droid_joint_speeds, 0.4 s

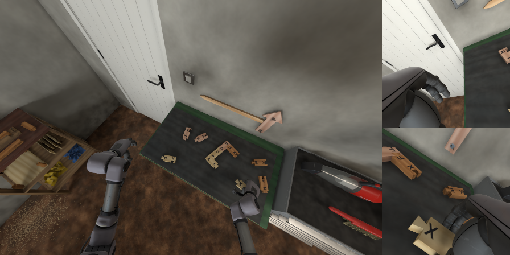R joints -31 1 95 -37 -42 68, 253 -341 941, 0 0 -100, 72 -69 0, 40, tips 15 20 124, 23 74 125, 5 74 125, -12 43 56, -28 40 52. L joints -8 17 123 13 -77 9, 428 329 1151, 0 0 -100, -100 0 0, 66, tips 15 -6 124, 24 -87 125, 5 -87 125, -11 -40 66, -27 -38 59. Torso joints 753. Base. Head 0 63. Camera 223 0 1846, 45 0 -89, 0 -100 0

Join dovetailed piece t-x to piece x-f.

[0.61, 0.06, -0.32, 0.18, -0.31, -0.08, 0.74, 0.000, 0.000, 0.000, 0.000, 0.000, 0.000, 0.000, 0.000, 0.000, 0.000, 0.000, 0.000, 0.000, 0.000, 0.000, 0.00, 0.00, 0.00, 0.00, 0.00, 0.00, 0.31, 0.000, 0.000, 0.000, 0.000, 0.000, 0.000, 0.000, 0.000, 0.000, 0.000, 0.000, 0.000, 0.000, 0.000, 0.000, 0.000, 0.000, 0.000, 0.000, 0.00, 0.00]
